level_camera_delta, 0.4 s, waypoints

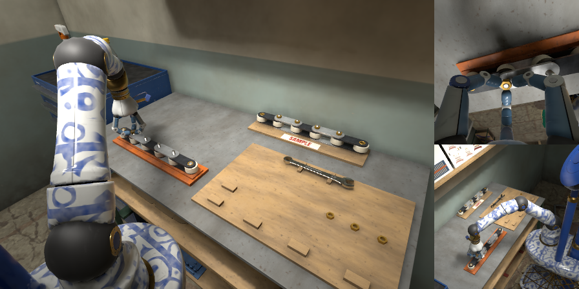R -353 481 788, 1 100 0, 11 0 -99, 20, tips 0 -18 132, 16 9 132, -16 9 133. Base. Camera 542, -4 58 82, 100 7 0

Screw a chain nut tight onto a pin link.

R500498500500500500490t500504500i496497500m503499500 B500500500
